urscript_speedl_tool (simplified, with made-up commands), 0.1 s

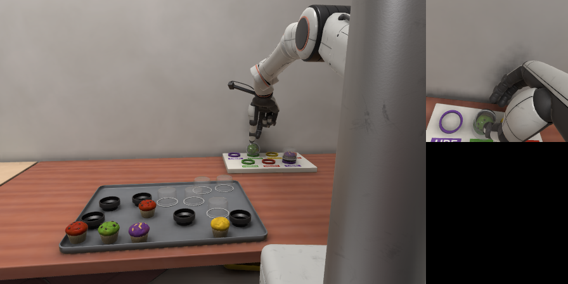R 166 238 1159, -10 99 12, 31 -8 95, 43, tips 21 33 177, 33 97 178, 9 100 178, -14 58 90, -31 57 82. Base. Camera 1143, 0 22 97, 100 0 0

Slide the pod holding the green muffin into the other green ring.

speedl(in_tool([-0.007, -0.008, 0.000, 0.06, -0.02, 0.01]), a=5)
rq_move(156)
set_thumb([0.000, 0.000, 0.000])
set_index([0.000, 0.011, -0.002])
set_middle([0.000, 0.000, 0.000])
set_ring([0.000, 0.000, 0.000])
set_little([0.000, 0.000, 0.000])
set_base([0.000, 0.000, 0.00])
